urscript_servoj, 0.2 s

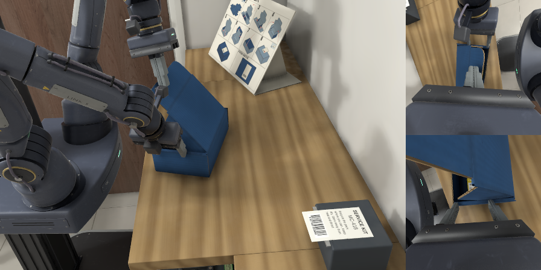R joints -6 11 -1 122 13 42 -83, 376 -112 933, 10 48 -87, 98 -21 0, 70. L joints -17 19 35 94 -23 69 -47, 374 -32 1085, 17 -25 -95, -96 20 -22, 0. Torso joints 452. Base. Camera 563 -882 1507, -10 82 -56, 99 6 -8
servoj([-0.1105, 0.1879, -0.0248, 2.1206, 0.2210, 0.7288, -1.4516]) # right
rq_move(92) # right
servoj([-0.2889, 0.3245, 0.6080, 1.6492, -0.3986, 1.2122, -0.8177]) # left
rq_move(255) # left
set_torso([0.452])
set_base([0.000, 0.000, 0.0000])

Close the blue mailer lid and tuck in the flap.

servoj([-0.1196, 0.2089, -0.0302, 2.1355, 0.1951, 0.6927, -1.4349]) # right
servoj([-0.2766, 0.2602, 0.6165, 1.8222, -0.3738, 1.1089, -0.7803]) # left
rq_move(243) # left
set_torso([0.451])
set_base([0.000, 0.000, -0.0003])
